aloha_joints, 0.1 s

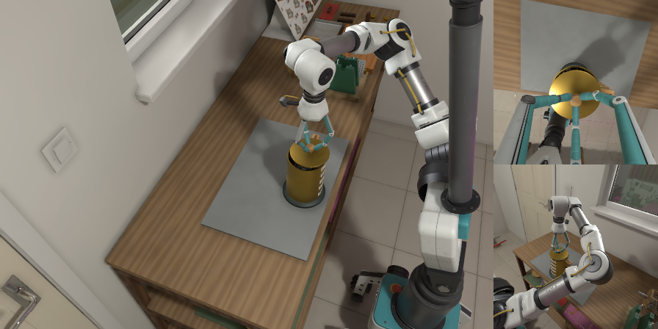R joints 149 34 -100 95 -55 102 -9, 498 -78 239, 0 -2 -100, -34 -94 2, 17, tips 0 -14 197, 12 8 198, -14 8 198. Torso joints 144. Camera 278 726 1156, 31 -56 -77, -90 -42 -6
[2.593, 0.589, -1.747, 1.652, -0.965, 1.782, -0.157, 0.10, 0.000, -0.014, 0.197, 0.012, 0.008, 0.198, -0.014, 0.008, 0.198, 0.144]

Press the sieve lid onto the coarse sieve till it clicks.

[2.590, 0.571, -1.753, 1.639, -0.978, 1.784, -0.159, 0.22, 0.000, 0.014, 0.186, -0.028, -0.013, 0.176, 0.026, -0.015, 0.176, 0.144]
